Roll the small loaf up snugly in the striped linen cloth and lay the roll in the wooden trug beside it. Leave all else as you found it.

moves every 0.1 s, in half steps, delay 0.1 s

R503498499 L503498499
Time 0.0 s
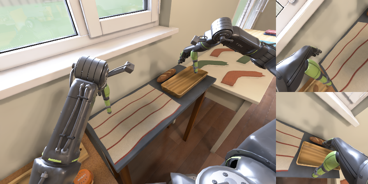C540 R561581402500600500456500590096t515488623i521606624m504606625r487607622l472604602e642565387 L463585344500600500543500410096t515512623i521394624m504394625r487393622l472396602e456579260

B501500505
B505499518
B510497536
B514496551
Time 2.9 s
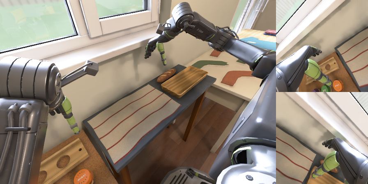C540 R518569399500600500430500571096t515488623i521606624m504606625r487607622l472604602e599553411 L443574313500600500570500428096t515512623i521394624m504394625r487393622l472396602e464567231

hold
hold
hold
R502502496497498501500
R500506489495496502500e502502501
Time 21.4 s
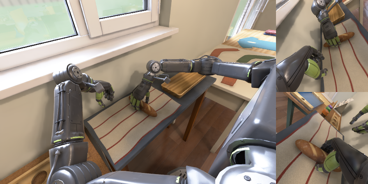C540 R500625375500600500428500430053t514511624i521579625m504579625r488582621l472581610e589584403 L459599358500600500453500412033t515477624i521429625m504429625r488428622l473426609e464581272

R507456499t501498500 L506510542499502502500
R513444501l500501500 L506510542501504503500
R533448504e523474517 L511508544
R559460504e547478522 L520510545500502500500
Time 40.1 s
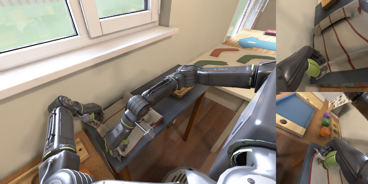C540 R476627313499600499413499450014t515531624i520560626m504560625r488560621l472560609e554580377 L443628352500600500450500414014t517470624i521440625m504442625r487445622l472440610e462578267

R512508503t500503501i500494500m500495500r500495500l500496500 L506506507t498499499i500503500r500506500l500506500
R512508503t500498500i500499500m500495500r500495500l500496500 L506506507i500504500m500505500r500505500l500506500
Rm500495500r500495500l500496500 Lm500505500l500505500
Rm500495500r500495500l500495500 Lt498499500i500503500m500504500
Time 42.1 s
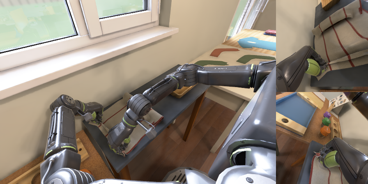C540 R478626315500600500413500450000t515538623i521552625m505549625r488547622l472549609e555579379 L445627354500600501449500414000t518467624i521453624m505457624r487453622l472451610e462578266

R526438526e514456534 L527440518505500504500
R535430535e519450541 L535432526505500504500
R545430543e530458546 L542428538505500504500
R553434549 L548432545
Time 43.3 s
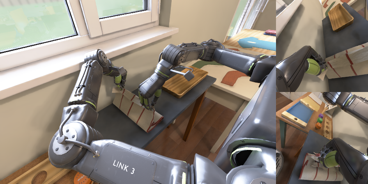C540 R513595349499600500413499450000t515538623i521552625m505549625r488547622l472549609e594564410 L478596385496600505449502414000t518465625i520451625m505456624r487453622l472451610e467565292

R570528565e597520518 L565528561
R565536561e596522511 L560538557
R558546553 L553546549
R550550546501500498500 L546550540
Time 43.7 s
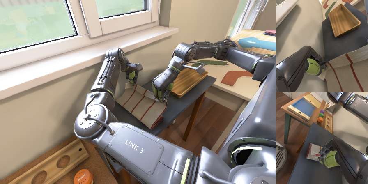C540 R526601362499600500413499450000t515538623i521552625m505549625r488547622l472549609e611567412 L491602398496600505449502414000t518465625i520451625m505456624r487453622l472451610e473566301

R542548538 L540548535
R537550531501500498500 L535548530
R532548527 L530546526501500498500
R526544525 L524542521499500497500
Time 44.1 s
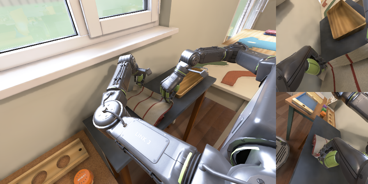C540 R536612371500600500413500450000t515538623i521552625m505549625r488547622l472549609e626571411 L500613406496600505449502414000t518465625i520451625m505456624r487453622l472451610e480572309

R521540518i499491497 L517538516496500498500
R515534511 L513530510
R508524506 L509522504499500497500
R504514502t502514495 L504512502
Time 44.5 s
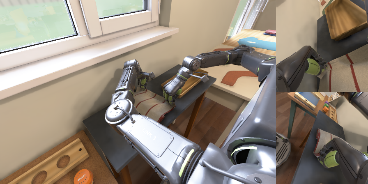C540 R541622376500600500413500450000t515538623i521552625m505549625r488547622l472549609e633574409 L505623411497600503449501414000t518465625i520451625m505456624r487453622l472451610e487576314

L500502500
hold
L502498496
hold
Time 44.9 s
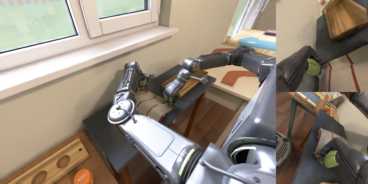C540 R541624376500600500413500450000t515538623i521552625m505549625r488547622l472549609e633574409 L505624411498600503449501414000t518465625i520451625m505456624r487453622l472451610e487577315

R501498498
hold
L498496495
L496498494
hold
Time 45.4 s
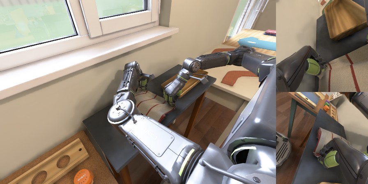C540 R541624377500600500413500450000t515538623i521552625m505549625r488547622l472549609e634574409 L505624411498600503449501414000t518465625i520451625m505456624r487453622l472451610e487577314

hold
hold
R501496498t501511497i500495498m500499499r499504501l499503501 L501496498t499484494i500508497m500500499r500498500l500499500
R499494497t500490503i501515503m499519503r498518504l495516503 L501494498t498494497i501495501m499490501r499490501l499493501
R499494497t500464503i501540502m499540503r497545503l496537501 L502492496t498507499i501485501m499476503r500480500l499482501
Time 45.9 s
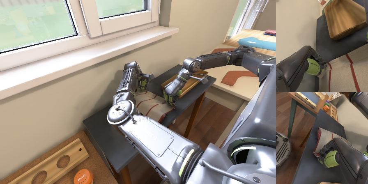C540 R541623377500600500413500450000t515539623i521553626m504550626r487549622l472551610e634574409 L504624411498600503449501414000t518465625i521451625m504455624r487452622l472450610e487577314

R500492496t500453501i500546500m500549500r498549499l500545495 L500490496t498514500i500479500m500475501r499479500l501481500
R500488496m500535497r501535496l503531494 L496484494i500481499m500483500r501485500l501483499
R498482495t500482497i499516497m500518497r503515496 L493476491i500489499r501492499l501492499e492482499
R496472494m500506498r503506498l503507496 L486462483m500498500l500495499
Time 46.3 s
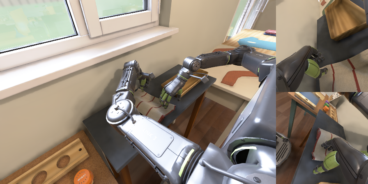C540 R541622376500600500413500450089t515495625i521599626m504599626r486599623l470596607e633574409 L504622410498600503449502414031t515476624i521430626m504430625r487430622l472429610e486576314

R492464494 L476448474
R483462493l501504498 L463446460
R475462493 L451450448
R463470495 L439458434
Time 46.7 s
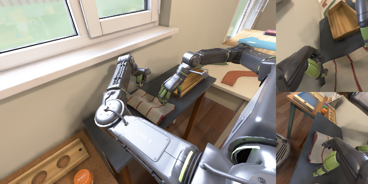C540 R538613376500600500413500450095t515492624i521601626m504602625r488603621l472600604e629571411 L496610403498600503449502414034t515478624i521429625m504429625r488428621l472426609e478571307

R454478495 L433462428
R449482497 L433470423498500499500e456486435
R446484499 L435478419
R446484499500498500500 L437482418498500499500
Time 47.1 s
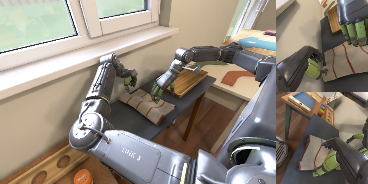C540 R528610375501600500413500450095t515492624i521601626m504602625r488603621l472601604e620571412 L483604389498600503449501414034t515478624i521429625m504429625r488428621l472426609e470569295

R447486497502494501500e444492500 L438486417496500498500
R447492497501490503500 L436488416
R447498497499486502500 L438488417496500498500
R445500496500482500500 L441486420
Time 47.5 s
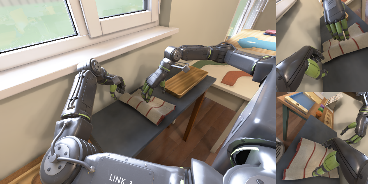C540 R515608375500600500417500444095t515492624i521601626m504602625r488603621l472601604e605571411 L467601368499600501450500414034t515478624i521429625m504429625r488428621l472426609e462569275

R445500496502482501500 L447488427e488492447
R450500496502482501500 L460492446498500499500e492490462
R456502496500482500500 L476494466
R468502497499488502500 L491494485
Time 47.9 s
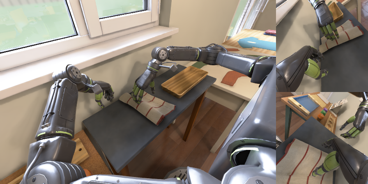C540 R504608375501600500425501434095t515492624i521601626m504603625r488603621l472601604e594571409 L457600357500600500450500414034t515478624i521429625m504429625r488428621l472426609e460568267

R480500500501492503500 L500496496
R493498501
hold
hold
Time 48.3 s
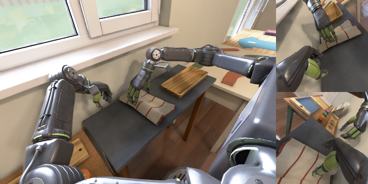C540 R500608375500600500429500430095t515492624i521601626m504603625r488603621l472601604e588571406 L457599355500600500450500414034t515478624i521429625m504429625r488428621l472426609e460567265

hold
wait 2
L506498502
hold
hold
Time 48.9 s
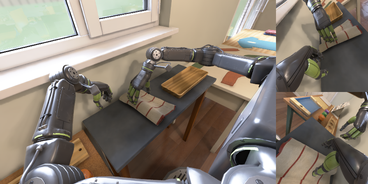C540 R500609375500600500429500430095t515492624i521601626m504603625r488603621l472601604e588571406 L457599356500600500450500414034t515478624i521429625m504429625r488428621l472426609e460567265

R503498499
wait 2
R501504498500498500500
R501514498498494499500
R501526498498490499500
R499534497500488500500
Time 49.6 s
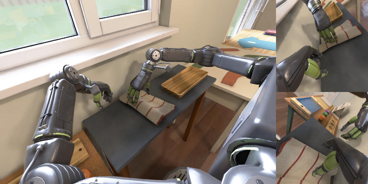C540 R500610374500600500430500429095t515492624i521601626m504603625r488603621l472601604e587572406 L457599356500600500450500414034t515478624i521429625m504429625r488428621l472426609e460567265

R500538496500490500500
R502540496
R503540499
R503536499
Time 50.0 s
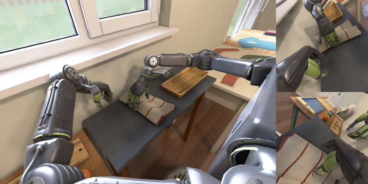C540 R499619374500600499435500424095t515492624i521601626m504603625r488603621l472601604e586577404 L457600356500600500450500414034t515478624i521429625m504429625r488428621l472426609e460567265

R503526499
R503516499
hold
R503500499
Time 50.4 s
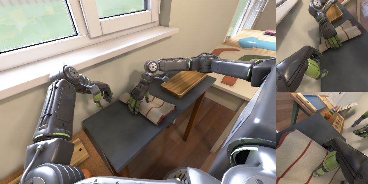C540 R499625374500600500435500424095t515492624i521601626m504603625r488603621l472601604e587580403 L457599356500600500450500414034t515478624i521429625m504429625r488428621l472426609e460567265

hold
hold
R504500502502498501500t500510500i500493500m500490500r500490500l500493504
R504502502t500513500i500491500m500488500r500488500l501491504
R504502502i500490499m500488500r500488500l501491504
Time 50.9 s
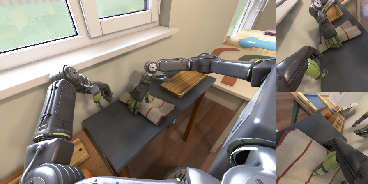C540 R499626374500600500435500424085t515497625i521597626m504597625r488598622l472598606e587580403 L457599356500600500450500414034t515478624i521429625m504429625r488428621l472426609e460567265

Rt500511500i500492499m500488500r500488500l500493503
Rt500513500i500490500m500488500r500488500l500484502
Rt500514500i500488500m500488500r500488500l500487501
Rt500511500i500488500m500488500r500488500l500490499
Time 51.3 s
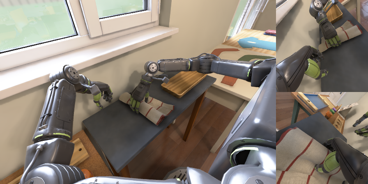C540 R499626374500600500435500424056t516511625i521583626m504582625r488582622l473580610e587581403 L457599356500600500450500414034t515478624i521429625m504429625r488428621l472426609e460567265

Rt499499500i500488500m500488500r500488500l500492499
Rt499499500i500488500m500494500r500500499l500491500
R503498499t499499500i500488500m500502500r500503499l500495500
Rt499508500i500499499m500499499r500499500l500499500
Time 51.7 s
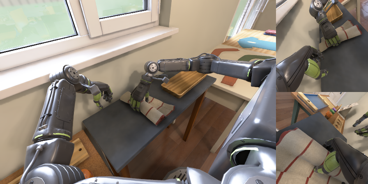C540 R499626374500600500435500424057t516503624i521575626m504575626r488576622l472572609e587581403 L457599356500600500450500414034t515478624i521429625m504429625r488428621l472426609e460567265

Rt500514500i500497499m500497499r500499500
Rr500499500
R503496499r500499500
R503488499
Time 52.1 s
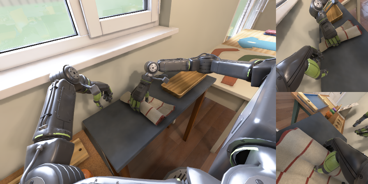C540 R499626374500600500435500424056t516505624i521576626m504576625r488577621l472573609e587581403 L457599356500600500450500414034t515478624i521429625m504429625r488428621l472426609e460567265

R504478502i500495499r500499500e498486504
R506462502r500499500e501478507
R508450506500502500500e502474510
R515442511500508500500
